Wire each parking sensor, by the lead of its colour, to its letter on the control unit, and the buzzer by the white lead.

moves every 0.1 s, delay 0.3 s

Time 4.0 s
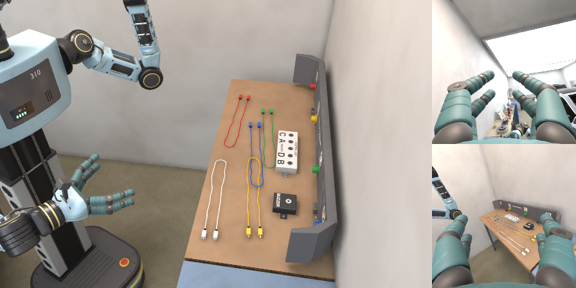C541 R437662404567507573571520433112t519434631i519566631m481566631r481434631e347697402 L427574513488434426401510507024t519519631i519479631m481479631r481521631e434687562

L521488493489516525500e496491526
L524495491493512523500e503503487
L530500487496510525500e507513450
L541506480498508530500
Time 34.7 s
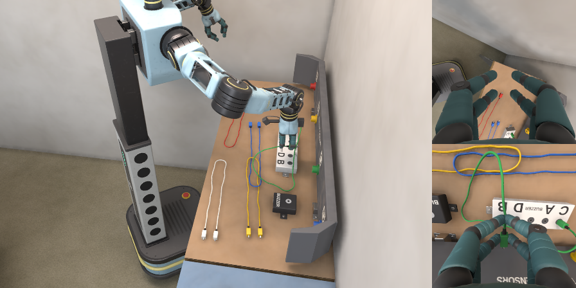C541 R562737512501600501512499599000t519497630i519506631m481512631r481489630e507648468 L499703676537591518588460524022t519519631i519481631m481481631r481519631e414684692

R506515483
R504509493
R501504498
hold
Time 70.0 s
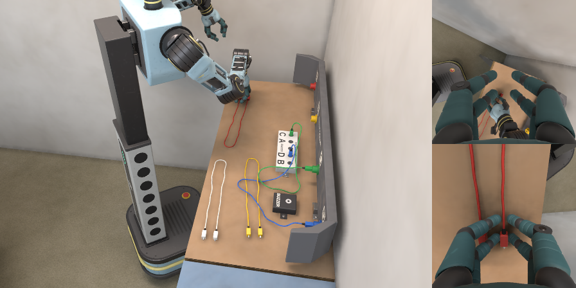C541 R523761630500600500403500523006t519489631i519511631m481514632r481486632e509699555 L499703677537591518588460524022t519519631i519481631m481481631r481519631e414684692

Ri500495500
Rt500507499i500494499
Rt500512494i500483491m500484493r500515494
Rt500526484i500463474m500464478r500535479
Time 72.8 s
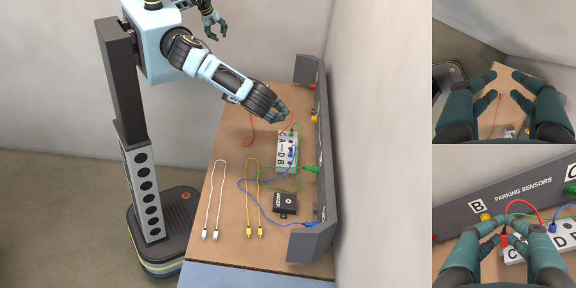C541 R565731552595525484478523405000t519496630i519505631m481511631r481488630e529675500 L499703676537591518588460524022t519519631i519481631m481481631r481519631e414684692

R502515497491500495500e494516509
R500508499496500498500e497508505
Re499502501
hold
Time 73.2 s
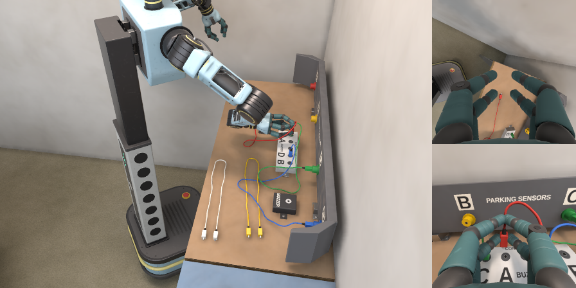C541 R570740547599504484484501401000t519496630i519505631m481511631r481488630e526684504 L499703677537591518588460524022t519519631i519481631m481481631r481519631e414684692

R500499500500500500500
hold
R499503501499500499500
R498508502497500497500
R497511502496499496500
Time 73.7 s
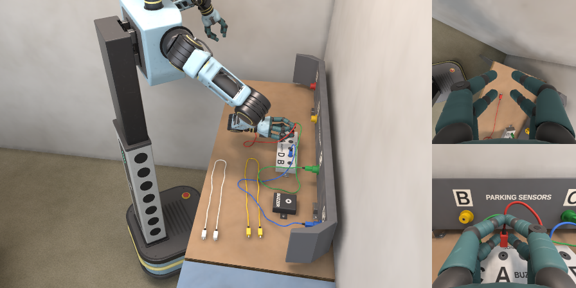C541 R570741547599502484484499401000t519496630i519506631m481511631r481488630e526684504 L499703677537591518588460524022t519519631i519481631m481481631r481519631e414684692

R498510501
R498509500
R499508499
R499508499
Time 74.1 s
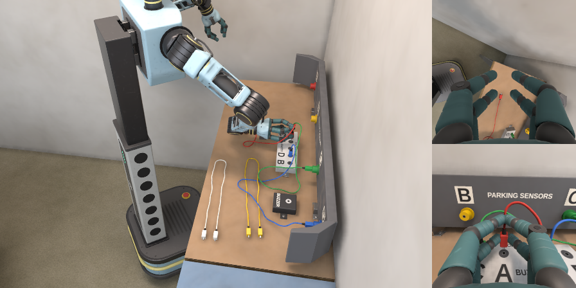C541 R570744548599498484484496401000t519496630i519506631m481511631r481488630e525687507 L499703677537591518588460524022t519519631i519481631m481481631r481519631e414684692

R499508499
R499508500
R500509500
R500510500
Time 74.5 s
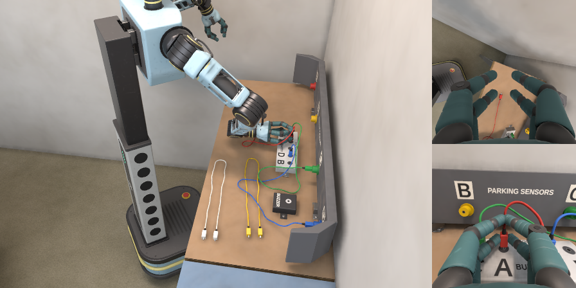C541 R570747547599498484484496401000t519496630i519506631m481511631r481488630e524689508 L499703676537591518588460524022t519519631i519481631m481481631r481519631e414684692

R500512499
R500510499
hold
hold
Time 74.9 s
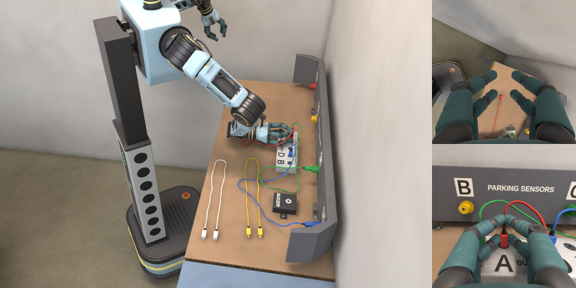C541 R570749547599497484484496401000t519496630i519506631m481511631r481489630e524690510 L498703677537591518588460524022t519519631i519481631m481481631r481519631e414684692

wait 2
R500505500
R500503500
R500500500
R500498500
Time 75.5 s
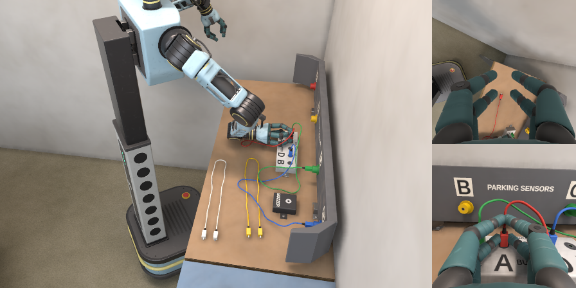C541 R569749547599496484484497401000t519496630i519506631m481511631r481489630e523690510 L498703677537591518588459524022t519519631i519481631m481481631r481519631e414684692

hold
R499498500
hold
hold
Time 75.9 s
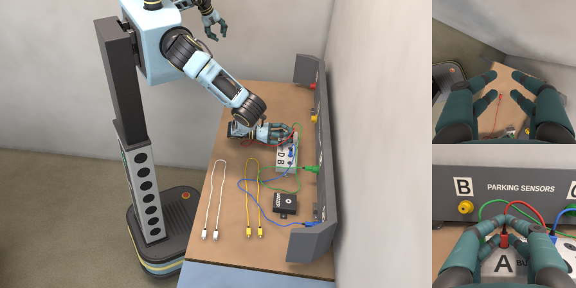C541 R570748547599498484484496401000t519496630i519506631m481511631r481489630e524690509 L499703677537591518588460524022t519519631i519481631m481481631r481519631e414684692

R499499500i500454451r500546457
R499500500t500524482i500462467m500461470r500538471
Rt500503495i500488490m500484491r500515492
R497499500t500487500i500511499m500505499r500495500
R492497501501500501500t500485501i500515500m500508500r500492501
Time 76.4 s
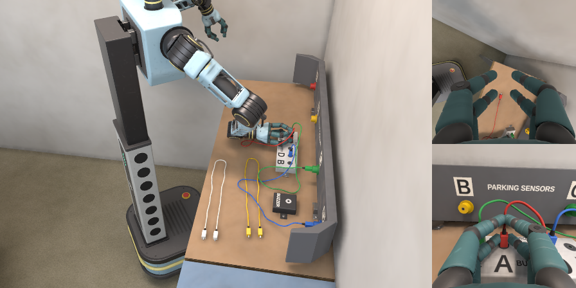C541 R570748547599498484484496401000t519496630i519506631m481511631r481489630e524690509 L499703676537591518588460524022t519519631i519481631m481481631r481519631e414684692

R485495502503500502500t500485502i500517501m500508500r500492501e497501493
R473490503509500508500t500493502i500511502m500506501r500494501e495497482
R463485503516501515500t500499501i500503501m500502501r500498501
R458481504522502520500
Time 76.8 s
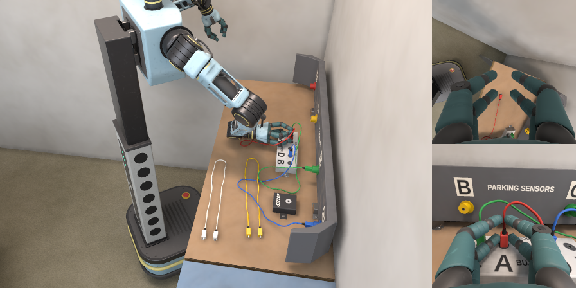C541 R568748548599499485485497401014t519484630i519514630m481516630r481484630e524690508 L499703677537591518588460524022t519519631i519481631m481481631r481519631e414684692

R463479505525505522500i500498500m500499500r500501500
R487476508526511520500
R516473511525517517500
R538469509526521515500
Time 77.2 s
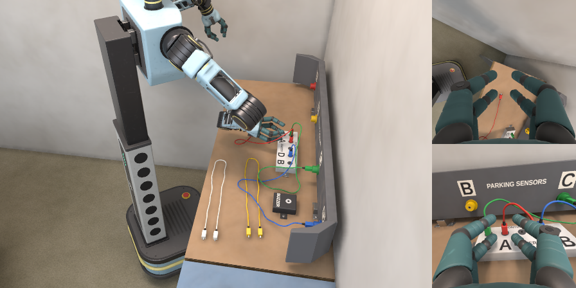C541 R556743549597521485482513403024t519481631i519520631m481520631r481480632e522685498 L499703677537591518588460524022t519519631i519481631m481481631r481519631e414684692

R547465505528523515500
R546464495530522517500
R539466484532520518500
R526472470532518519500
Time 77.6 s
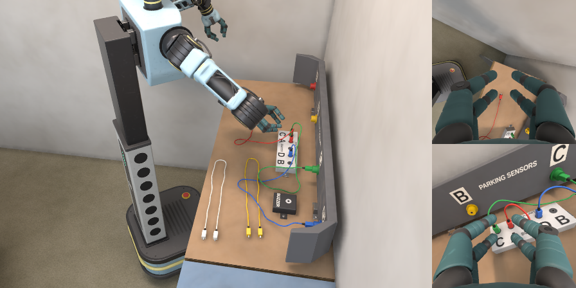C541 R561734552585547477458535417023t519481631i519520631m481519631r481481631e525678494 L499703677537591518588460524022t519519631i519481631m481481631r481519631e414684692

R514480459531517520500
R501487449529515520500
R492492444525512518500
R486492449520509515500
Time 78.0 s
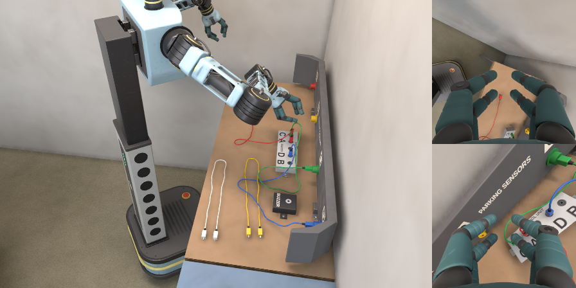C541 R574724546565573481430548447022t519481631i519519631m481519631r481481631e521664481 L499703677537591518588460524022t519519631i519481631m481481631r481519631e413684692

R485492459515507511500
R490494475
R495497489
R498499497501500501500
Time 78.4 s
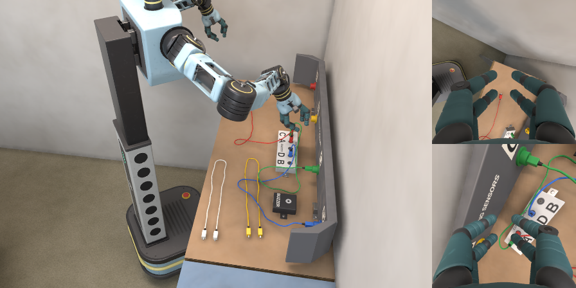C541 R572721528546589497414543472022t519481631i519519631m481519631r481481631e506648467 L499703676537591518588460524022t519519631i519481631m481481631r481519631e414684692

hold
hold
hold
hold
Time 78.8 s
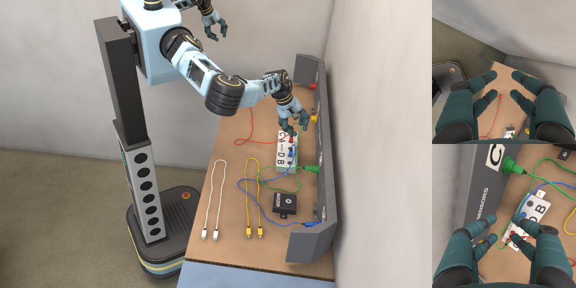C541 R570720524542591501412541476022t519481631i519519631m481519631r481481631e503645466 L499703676537591518588460524022t519519631i519481631m481481631r481519631e414684692

hold
R499500501
R498501502
hold
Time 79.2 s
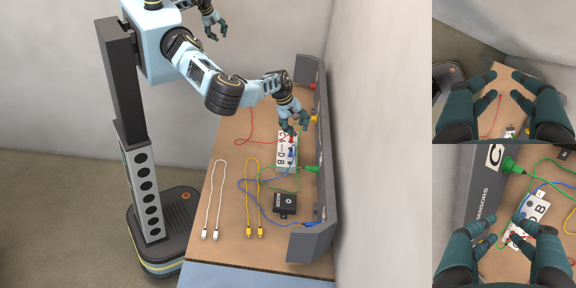C541 R570720524542591501412541476022t519481631i519519631m481519631r481481631e503645466 L499703676537591518588460524022t519519631i519481631m481481631r481519631e414684692

hold
hold
hold
B500499496
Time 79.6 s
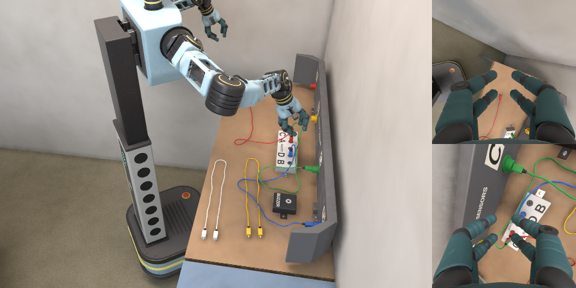C541 R570721524542591501412541476022t519481631i519519631m481519631r481481631e503645466 L499703676537591518588460524022t519519631i519481631m481481631r481519631e414684692

B501497488
R499499499 B501495479
B502493472
B502492464
B503490456
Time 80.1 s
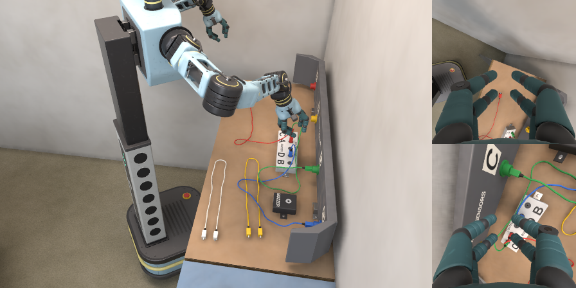C541 R569720519542591499411541479022t519481631i519519631m481519631r481481631e500645463 L503703674537591517589460521022t519519631i519481631m481481631r481519631e418684691

B503488449
B504486443
B504485437
B504484432
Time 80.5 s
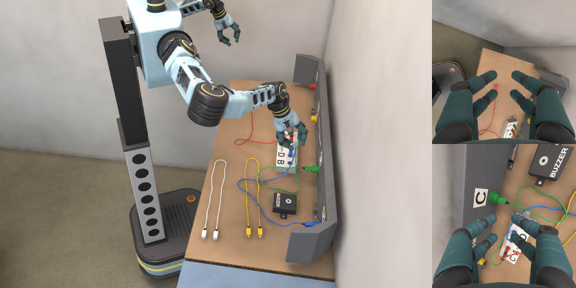C541 R563720498542591494409541490022t519481631i519519631m481519631r481481631e488645451 L518703660539591512591460509022t519519631i519481631m481481631r481519631e437684689

B503483427
B504482424
B504481421
B504481419
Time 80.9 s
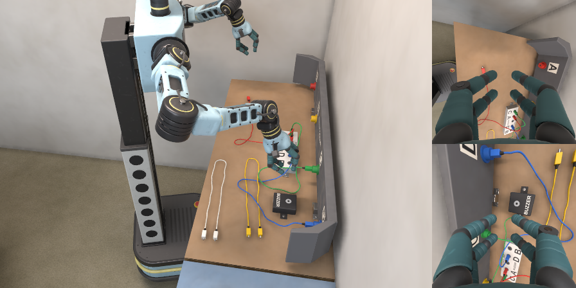C541 R550721467540591485409541509022t519481631i519519631m481519631r481481631e466645436 L539703634541591504591460490022t519519631i519481631m481481631r481519631e464684679

B504481418
B505481418
B505480419
B504481421
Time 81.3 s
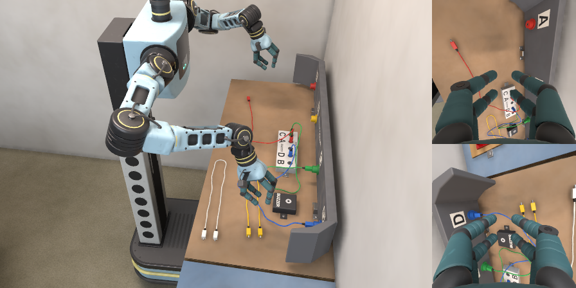C541 R525721434535591476414541531022t519481631i519519631m481519631r481481631e437645425 L555703599540591494586460468022t519519631i519481631m481481631r481519631e494684661

B504482423
B504483426
B504483430
B503484435
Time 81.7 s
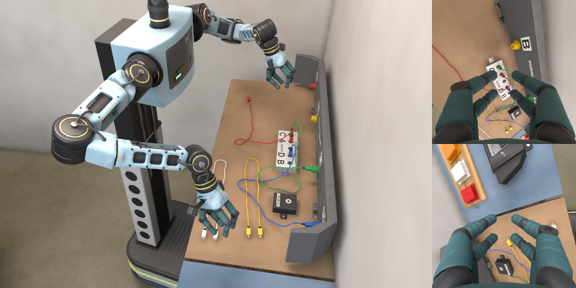C541 R494721409528591469424541551022t519481631i519519631m481519631r481481631e406645421 L563703562538591484576460449022t519519631i519481631m481481631r481519631e518684636

B503486440
B503488447
B503489454
B503490461
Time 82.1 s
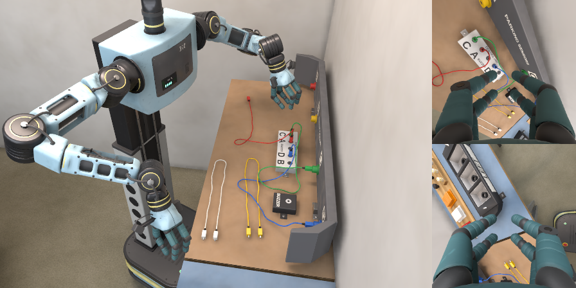C541 R463721394521591464436541565022t519481631i519519631m481519631r481481631e380645424 L562703530534591477564460434022t519519631i519481631m481481631r481519631e533684612

B502493468
B501495476
B501496485
B501498493
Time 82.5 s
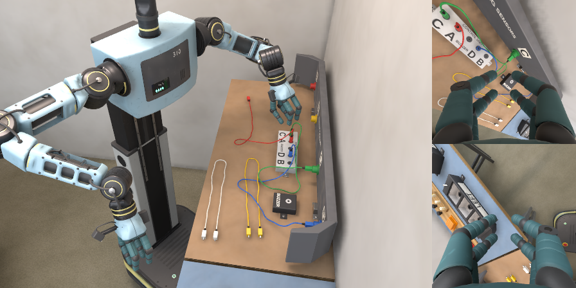C541 R444721388517591461444541572022t519481631i519519631m481519631r481481631e365645428 L558703511531591473555460427022t519519631i519481631m481481631r481519631e540684596

hold
hold
hold
hold
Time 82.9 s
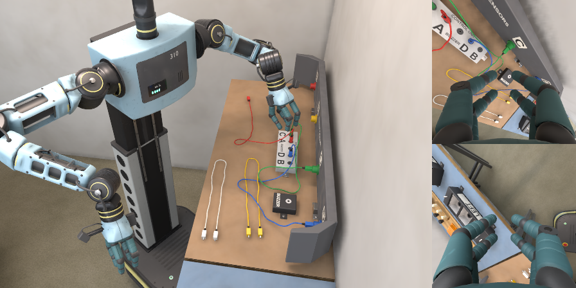C541 R439721387515591461447541574022t519481631i519519631m481519631r481481631e361645429 L557703506530591472553460425022t519519631i519481631m481481631r481519631e542684592

hold
hold
L498501500499500501500
L493503496497502504500
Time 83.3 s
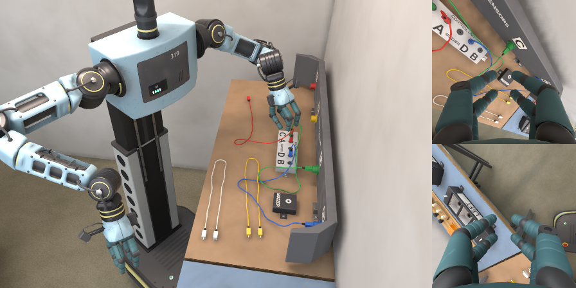C541 R439720387515591461447541574022t519481631i519519631m481519631r481481631e361645429 L557703507530591472553460426022t519519631i519481631m481481631r481519631e542684592

L484507489494504509500
L472509481490506515500e493510499
L460510474485507522500e489513500
L449507468480508529500e485517501
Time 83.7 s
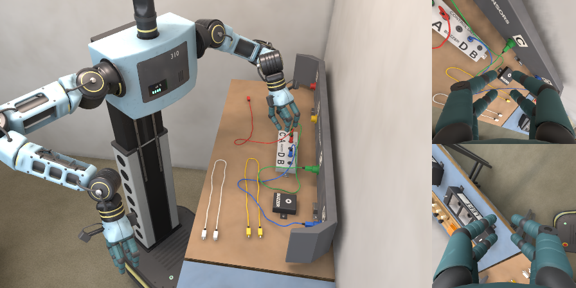C541 R439720387515591461447541574022t519481631i519519631m481519631r481481631e361645429 L555704505525592469553460426022t519519631i519481631m481481631r481519631e541685592

L441500464474507537500e479521503
L438488462469504544500e474524504
L442472461465498551500e468526505
L455456464462491557500e462527507
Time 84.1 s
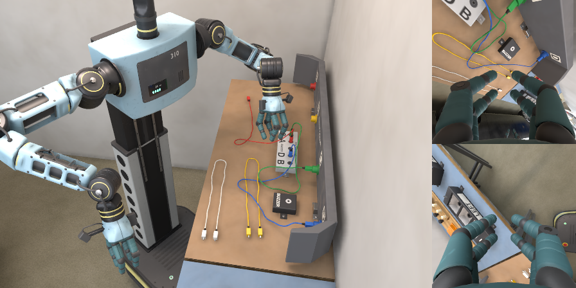C541 R439721387515591461447541574022t519481631i519519631m481519631r481481631e361645429 L538707493493585448560462429022t519519631i519481631m481481631r481519631e536691592

L479445469460482563500e455526509
L512442479461472568500e448525512
L550452493464461573500e441522513
L585478512469451577500e434518514
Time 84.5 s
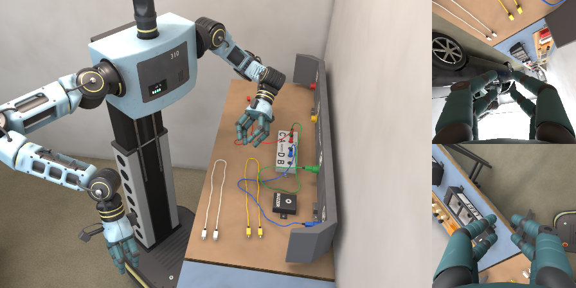C541 R439721387515591461447541574022t519481631i519519631m481519631r481481631e361645429 L520693478457536417584482449022t519519631i519481631m481481631r481519631e524700593

L606519534477442579500e426512513
L606568557487437580500e418506511
L584611578498434577500e413500505
L552631593508435571500e415496498
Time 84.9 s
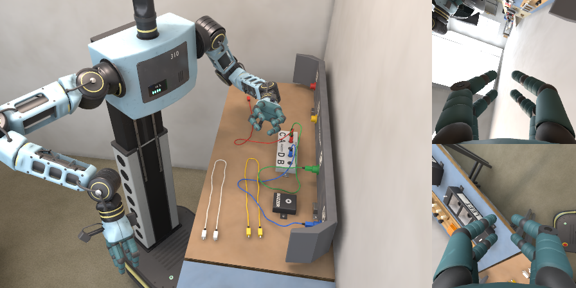C541 R439721387515591461447541574022t519481631i519519631m481519631r481481631e361645429 L545681480506476403585552493022t519519631i519481631m481481631r481519631e503706598

L529624601517440561500e430495489
L525595606522448551500e455499483
L531560607523458544500e483506479
L532530603519469540500e505512479
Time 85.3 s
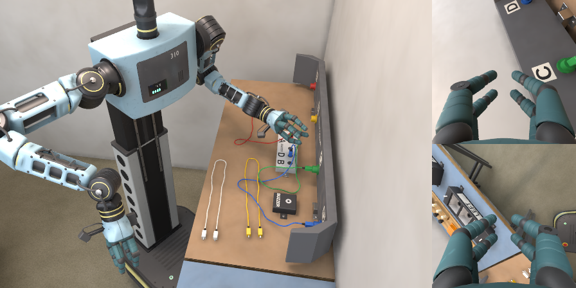C541 R439721387515591461447541574022t519481631i519519631m481519631r481481631e361645429 L570721510578518440504594533022t519519631i519481631m481481631r481519631e475705599

L522511594512480539500e515514482
L503501586504488538500e515510488
L480500584499491536500e506503497
L460504590498490534500r500501500e493494508
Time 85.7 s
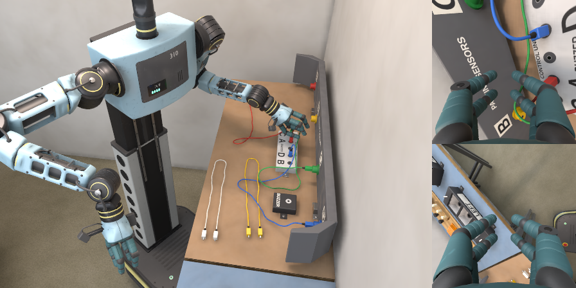C541 R439721387515591461447541574022t519481631i519519631m481519631r481481631e361645429 L580738547572567483444571542022t519519631i519481631m481481631r481519631e473707593

L443508598500485532500
L434506605503480529500
L431500603505477526500e468470527
L435492593507477522500e469467527
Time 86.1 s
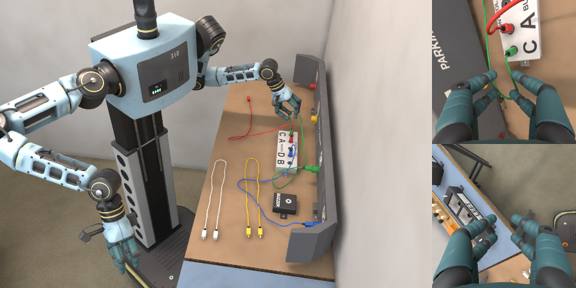C541 R439721387515591461447541574022t519481631i519519631m481519631r481481631e361645429 L568740578541591488415542532022t519519631i519481631m481481631r481517631e472706594

L443486578508480517500e473468524
L453483561508483513500e478472518
L464483546507487510500e484477513
L475486533505490507500e490483509
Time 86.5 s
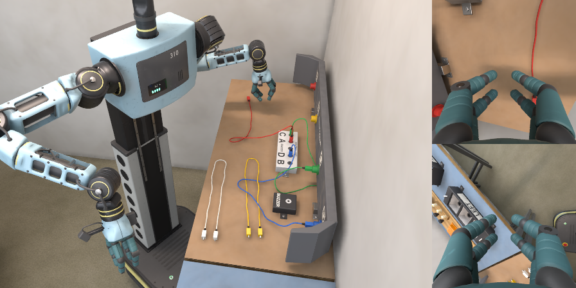C541 R439720387515591461447541574022t519481631i519519631m481519631r481481631e361645429 L544739611516599500402516509022t519519631i519481631m481481631r481519631e460696603

L485491520503494504500
hold
hold
hold
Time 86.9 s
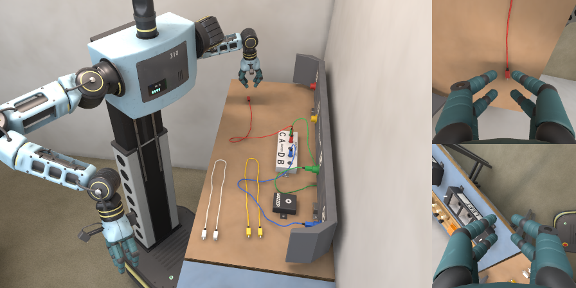C541 R439720387515591461447541574022t519481631i519519631m481519631r481481631e361645429 L533734624507599508400507496022t519519631i519481631m481481631r481519631e455689606

hold
hold
hold
L502501501
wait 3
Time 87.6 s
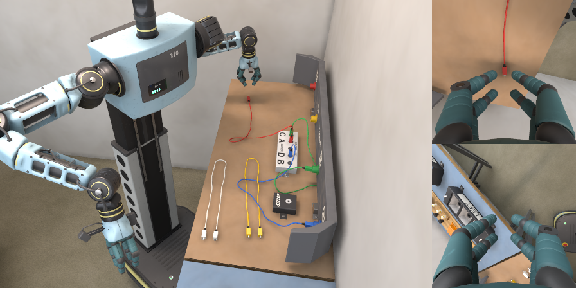C541 R439720387515591461447541574022t519481631i519519631m481519631r481481631e361645429 L533734624506599508400506496022t519519631i519481631m481481631r481519631e455689606

L500510499
L500520499
L499529500501500501500e501514486
L500533500e502518483
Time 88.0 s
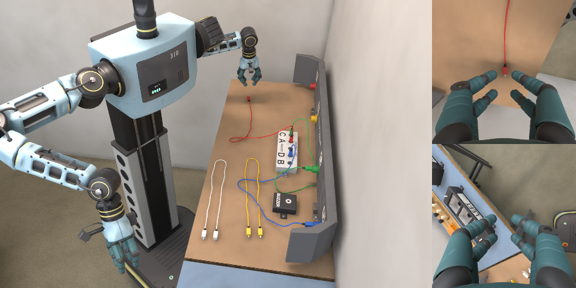C541 R439720387515591461447541574022t519481631i519519631m481519631r481481631e361645429 L533734625506599508400506496022t519519631i519481631m481481631r481519631e455689606

L500529500e502515485
L500521500
L500511501
hold
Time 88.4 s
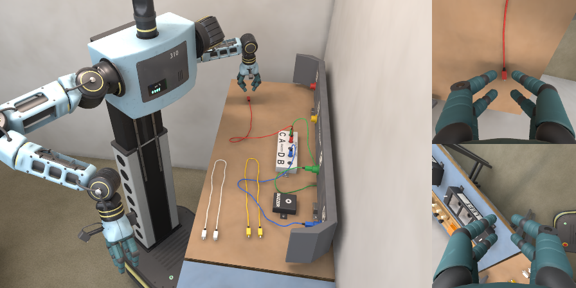C541 R439720387515591461447541574022t519481631i519519631m481519631r481481631e361645429 L533743625505599509400506496022t519519631i519481631m481481631r481519631e456693603

L500501500
hold
hold
L501505502497499502500
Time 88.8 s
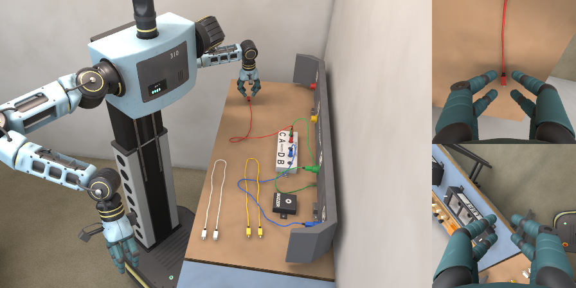C541 R439720387515591461447541574022t519481631i519519631m481519631r481481631e361645429 L533748624505599509400505496022t519519631i519481631m481481631r481519631e456695601

L502512503494498503500
L504520504493498504500
L504526504493498503500
L503526503
L501522501498499501500
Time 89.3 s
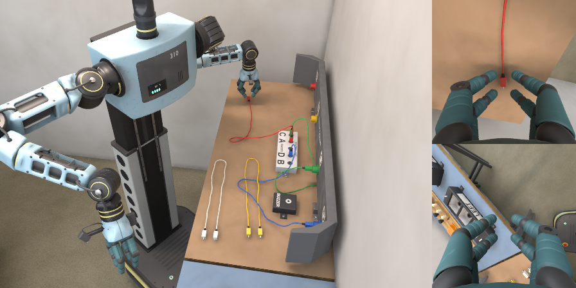C541 R439720387515591461447541574022t519481631i519519631m481519631r481481631e361645429 L533751625503600505400503494022t519519631i519481631m481481631r481519631e459696602

L500515501
L500510500
hold
hold
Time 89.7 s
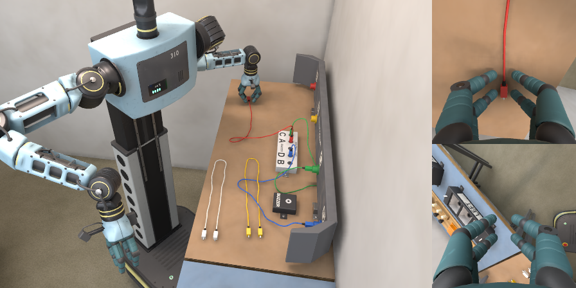C541 R439720387515591461447541574022t519481631i519519631m481519631r481481631e361645429 L534759626500600500400500492022t519519631i519481631m481481631r481519631e462698602

hold
hold
Lt500495500i500505500m500506500r500495500
L500501500
